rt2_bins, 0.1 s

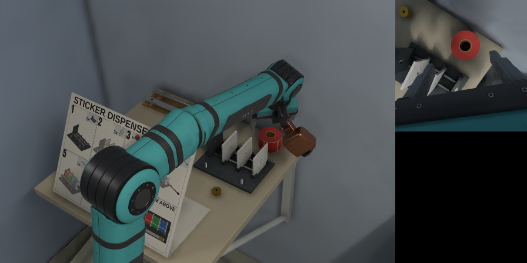R 755 -164 940, 32 20 -93, 51 -86 -1, 96. Base. Camera -402 -466 1946, 69 32 -65, 38 -92 -5

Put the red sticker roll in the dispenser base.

0 131 128 123 131 126 126 32 128 128 128
